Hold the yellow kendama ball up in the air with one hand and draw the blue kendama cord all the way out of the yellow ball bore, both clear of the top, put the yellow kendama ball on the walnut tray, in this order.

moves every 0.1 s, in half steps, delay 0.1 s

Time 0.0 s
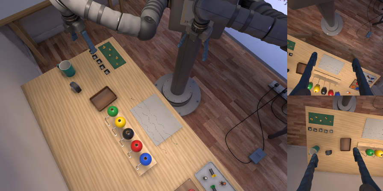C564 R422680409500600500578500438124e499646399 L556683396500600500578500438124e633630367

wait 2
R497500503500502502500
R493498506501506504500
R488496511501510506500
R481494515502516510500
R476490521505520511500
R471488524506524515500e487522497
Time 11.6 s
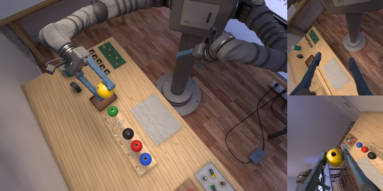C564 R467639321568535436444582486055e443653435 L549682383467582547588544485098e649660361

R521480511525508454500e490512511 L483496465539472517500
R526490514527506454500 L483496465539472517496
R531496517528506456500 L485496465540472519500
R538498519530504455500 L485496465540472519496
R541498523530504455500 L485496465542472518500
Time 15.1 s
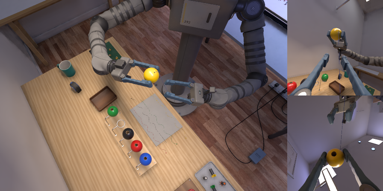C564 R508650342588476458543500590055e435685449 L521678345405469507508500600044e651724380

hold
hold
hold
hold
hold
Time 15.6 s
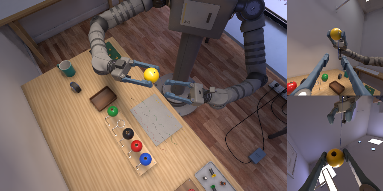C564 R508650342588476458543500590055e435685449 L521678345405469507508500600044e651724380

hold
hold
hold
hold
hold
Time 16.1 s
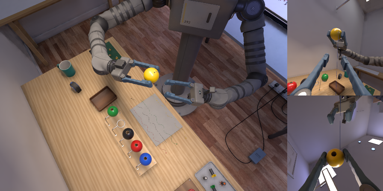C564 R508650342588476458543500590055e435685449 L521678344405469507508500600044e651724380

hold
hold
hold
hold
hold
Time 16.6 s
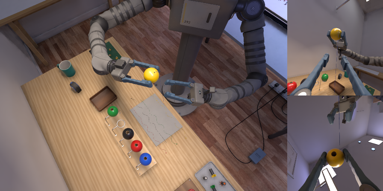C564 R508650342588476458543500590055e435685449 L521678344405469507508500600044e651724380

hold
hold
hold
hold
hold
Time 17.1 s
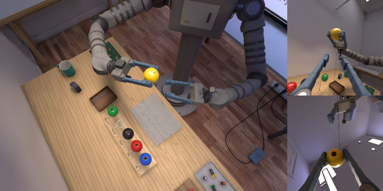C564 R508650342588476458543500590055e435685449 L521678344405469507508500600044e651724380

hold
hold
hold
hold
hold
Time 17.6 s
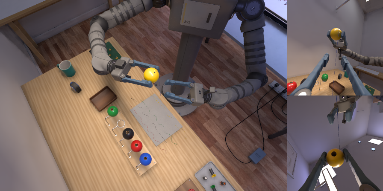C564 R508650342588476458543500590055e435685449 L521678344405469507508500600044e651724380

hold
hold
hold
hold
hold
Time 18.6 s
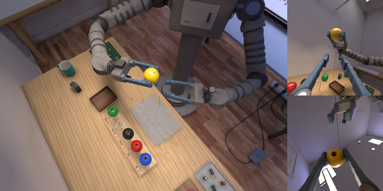C564 R508650342588476458543500590055e435685449 L521678344405469507508500600044e651724380

hold
hold
hold
hold
hold
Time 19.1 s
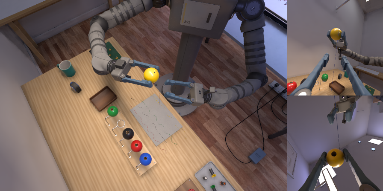C564 R508650342588476458543500590055e435685449 L521678344405469507508500600044e651724380

hold
hold
hold
L486498502500500500494
L472498503500500500484
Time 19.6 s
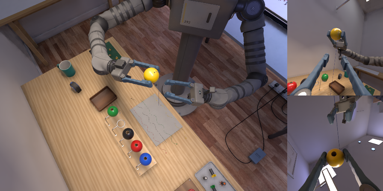C564 R508650342588476458543500590055e435685449 L521678344405469507508500600044e651724380

L456496505
L450498505500500500478
L452498504
L460500504
hold
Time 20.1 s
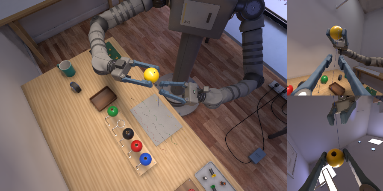C564 R508650342588476458543500590055e435685449 L513678345405468508508500600022e644724378

hold
hold
L498500500
hold
L500500500500500500478
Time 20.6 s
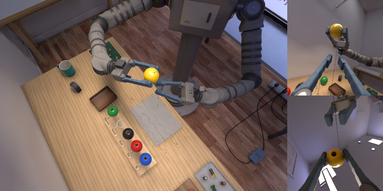C564 R508650342588476458543500590055e435685449 L511678345405469507508500600022e642724378

L500500500
hold
hold
hold
hold
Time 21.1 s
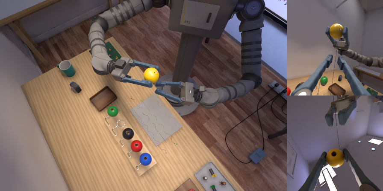C564 R508650342588476458543500590055e435685449 L511678345405469507508500600009e642724378

hold
hold
hold
hold
L510482498
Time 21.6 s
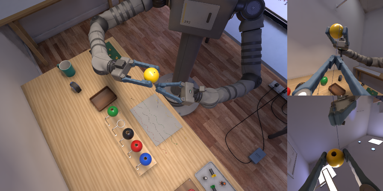C564 R508650342588476458543500590055e435685449 L511678345405469507508500600000e642724378

L521464493
L536438489
L542422487
L542412487
L533410492
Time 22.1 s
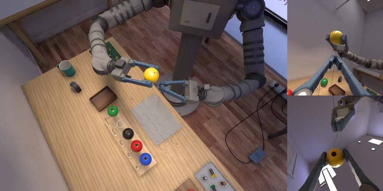C564 R508650342588476458543500590055e435685449 L516668344405469507508500600000e648717374

L522412496
L511414501
L503418503
L499424502
L495436503
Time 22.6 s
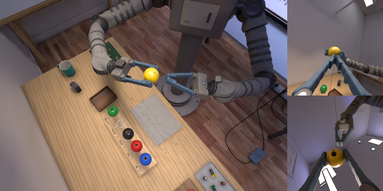C564 R508650342588476458543500590055e435685449 L519653343405469507508500600000e650708370

L490448502
L486466503
L482478503
L482488503
L484494500
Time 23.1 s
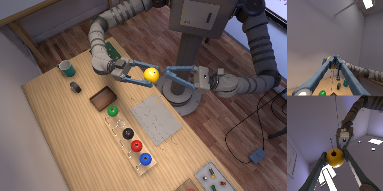C564 R508650342588476458543500590055e435685449 L517643344405469508508500600000e649700366

hold
hold
hold
hold
hold
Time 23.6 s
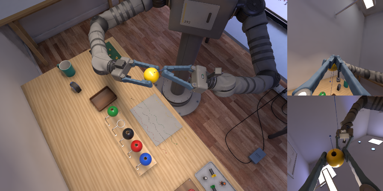C564 R508650342588476458543500590055e435685449 L515643344405469507508500600000e647699365

hold
hold
hold
hold
hold
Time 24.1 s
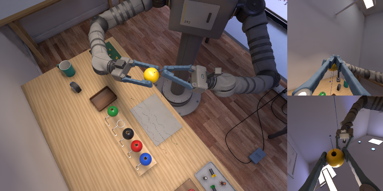C564 R508650342588476458543500590055e435685449 L515643344405469507508500600000e647699365

hold
hold
hold
L500500500500500498540
L500500500500500500540
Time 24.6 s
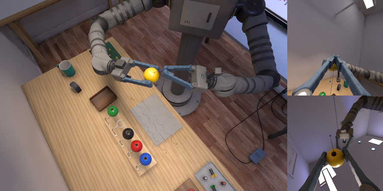C564 R508650342588476458543500590055e435685449 L515643344405469507508500600000e647699365

L500500500500500500540
L500500500500500500540
L500500500500500500540
L500500500500500500522
L500500500
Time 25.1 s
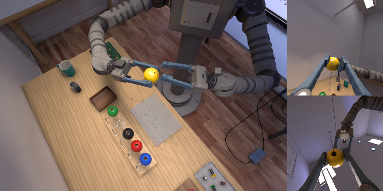C564 R508650342588476458543500590055e435685449 L515643344405469507508500600045e647699365

hold
R500500500500496500500 L501504498500504500497
R500500502500490500500 L504514493500512498500e490510501
R500500502500482500500 L509528485501522498493e476518502
R501500504500476500500 L511540479501534498500e461520502
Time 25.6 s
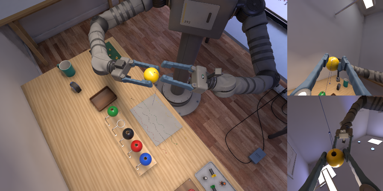C564 R508650342588476460541500591055e435685448 L515643344405469509509500600045e647700366

R501498506500470500500 L512550474500542500490
R501500506500466500500 L510558475500544500500
R501500506500464500500 L503566481500542502492
R503500505500464498500 L493574489500538500500
R503498505500466500500 L484576496500532500495
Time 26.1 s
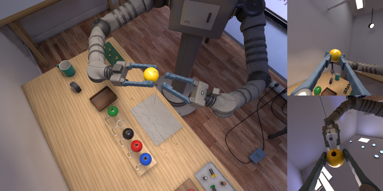C564 R508651343595476480521500598055e441683437 L517654339411470534536500593025e635703365

R501498504500470500500 L481572499500526500500
R501500504500478500500 L484556500500518500500
L488534501500512500500
hold
R500498500500498500500
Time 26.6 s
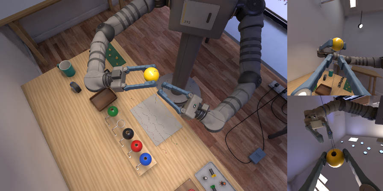C564 R509650344597476495505500600055e446681430 L514666338417469547549500587020e626702365

L500502500
hold
hold
hold
hold
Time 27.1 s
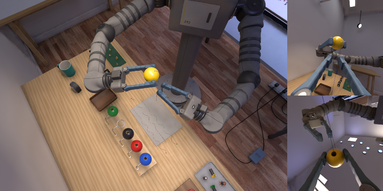C564 R509650344597476496504500600055e447681429 L514666339418470548550500586020e626702365

hold
hold
hold
hold
hold
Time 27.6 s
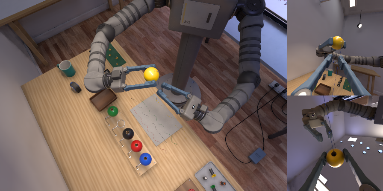C564 R509650344597476496504500600055e447681429 L514666339418470548550500586020e626702365

hold
L498500500
L489502505
L476502512
L462504520
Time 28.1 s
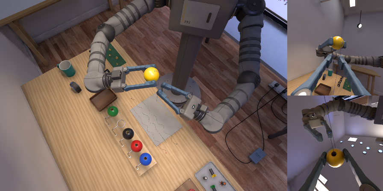C564 R509650344597476496504500600055e447681429 L514666339418470548550500586020e625702365

L453504527
L452502529
L455502526
L462500522
L469500516
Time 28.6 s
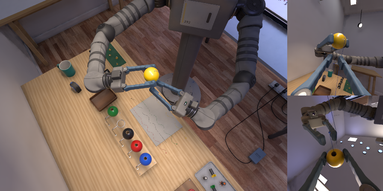C564 R509650344597476496504500600055e447681429 L506667343418470548550500586020e620703366

L482500511
hold
L497500503
hold
hold
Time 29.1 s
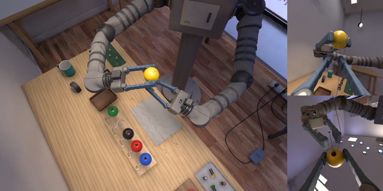C564 R509650344597476496504500600055e447681429 L502667345418470548550500586020e618703367

L500500500500500500480
hold
hold
hold
hold
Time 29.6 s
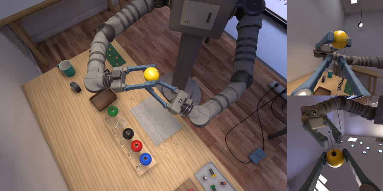C564 R509650344597476496504500600055e447681429 L502667345418470548550500586020e618703367

hold
hold
hold
hold
hold
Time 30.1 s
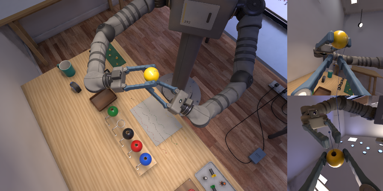C564 R509650344597476496504500600055e447681429 L502667345418470548550500586007e618703367

hold
hold
hold
hold
hold
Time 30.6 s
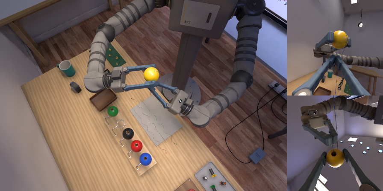C564 R509650344597476496504500600055e447681429 L502667345418470548550500586000e618703367

hold
hold
hold
hold
hold
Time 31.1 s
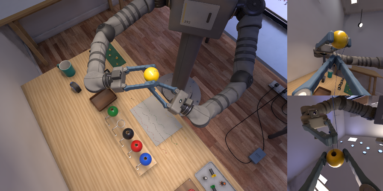C564 R509650344597476496504500600055e447681429 L502667345418470548550500586000e618703367

hold
hold
hold
R500502500492502502500 L520500489500498498500
R500502500483506506500 L538500478500496498500
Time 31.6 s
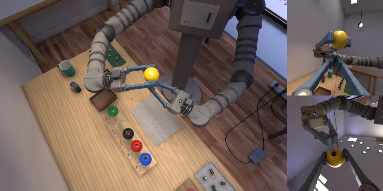C564 R509650344597476496504500600055e447681429 L502667345418470548550500586000e618703367

R500502500470510512500 L554498470499494496500
R500502498460512514500 L559498466499494496500
R500504498455512516500 L558496469499494496500
R500504498453512516500 L556496469499494496500
R501508498451512519500 L554494470499494496500
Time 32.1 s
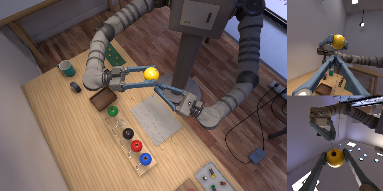C564 R509651344598482494510523597055e446680429 L512667340415472545547499588000e628703366

R500510498451512519500 L555490471497494497500
R500514498451512519500 L554488470499494494500
R500518498451510519500 L551486472
R498522499451510519500 L545484476499496496500
R498526499452508521500 L540484479499496496500
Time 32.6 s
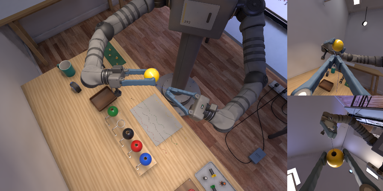C564 R509653343599492491512554583055e445679430 L522665334413475542543499590000e636701365

R498528499452506521500 L531486484497494497500
R500528498450506521500 L523486486499494494500
R500528498450504521500 L518484489499494496500
R500528498450504521500 L514480492499494496500
R500530500452502523500 L513478493499494496500
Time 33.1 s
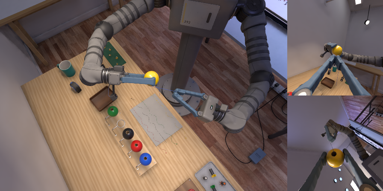C564 R508659343599502488506580560055e444679432 L527662331410478539540498592000e641699364

R500532498452502523500 L511476493497494497500
R500532498452500523500 L509474494497494495500
R500534498452500523500 L507474496497494495500
R502534500452498523500 L507474496499494494500
R502536500452498523500 L507474496499494496500e519478495
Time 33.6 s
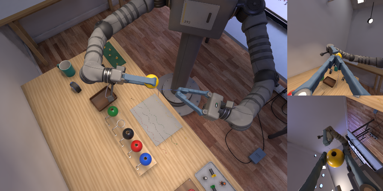C564 R508665343598513485493595531055e443680433 L529657330408481535536499593000e644695364

R503536497452496523500 L505472497499494496500
R505538497453496525500 L505470497499494496500
R509540496453494525500 L504470499499494496500
R511540495453492527500 L502466501499494496500
R513542495453492527500 L502466501499494496500
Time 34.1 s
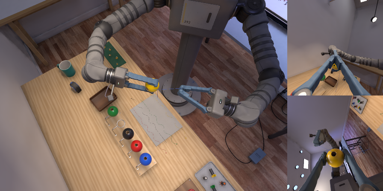C564 R509671342596521482479598503055e443681434 L530652329407484532533498594000e647692363

R516542492453490527500e500500500 L500464500499494496500
R518542491455490524500 L500462502499494496500
R518542491455488526500 L499458502499494496500
R520542491455488526500 L499458502499494494500
R522544490455488526500 L497456505499494494500
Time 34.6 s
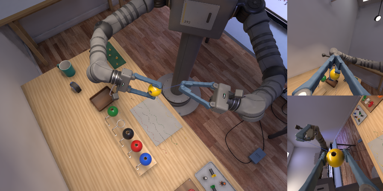C564 R513680341592533479462587468055e443682434 L530644330405487528529498596000e649686362

R522544490455486526500 L492452508499494494500
R522544488455486526500 L488450509497494497500
R520542491458484527500 L482446511497494497500
R518542491458484527500 L479444514497494497500
R517540494458482527500 L475442517499494496500
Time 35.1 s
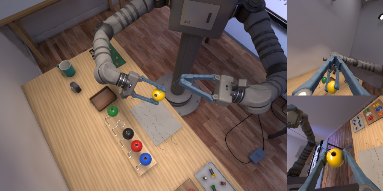C564 R517688339588541477454568443055e444683433 L529636331404490525525499597000e649680361

R515540494458480527500 L474442519499494496500
R513540495460480529500 L472444520499494496500
R511540495460478529500 L470444518499494496500
R509538496460478529500 L468444521499494496500
R508536498462476528500 L466444519499492496500
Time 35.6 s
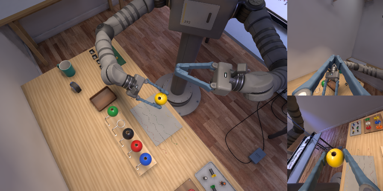C564 R520697338582551475453536420055e445684432 L523623335403493521521499598000e646670360

R504536499462476528500 L468444519499492494500
R502532501464476528500 L472442518
R500530502467478525500 L479440514499494496500
R500530500474480521500 L484438508499494496500
R500528500483486515500 L489436507499494496500
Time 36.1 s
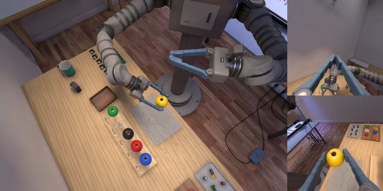C564 R520703338576560474462507408055e445683432 L517612338402496517517499598000e643659360

R500526500 L491440504499494494500
R500524500 L494448501499492494500
R500522500 L498456500
L500470500498494499500
R500508500
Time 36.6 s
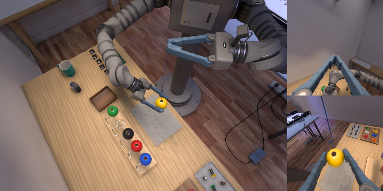C564 R520708337574562474467500406055e445685432 L516602339401500513513499599000e641650361

hold
hold
L502498500500500500500
hold
hold
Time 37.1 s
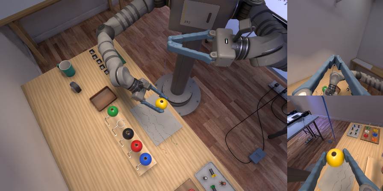C564 R520709337574562474467500406055e445685432 L516601339401500512512500599000e641649361

L500500500
hold
hold
hold
hold
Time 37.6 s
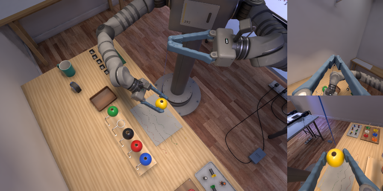C564 R520709337574562474467500406055e445685432 L516600339401500512512500599000e641649361

hold
hold
hold
hold
hold
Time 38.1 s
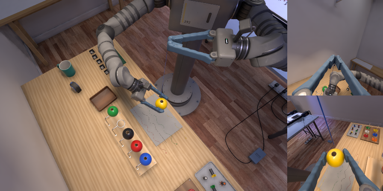C564 R520709337574562474467500406055e445685432 L516600339401500512512500599000e641649361

hold
hold
hold
hold
hold
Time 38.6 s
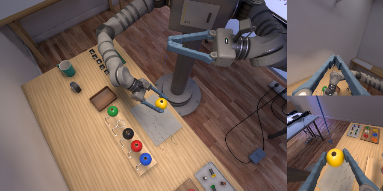C564 R520709337574562474467500406055e445685432 L516600339401500512512500599000e641649361

hold
hold
hold
hold
hold
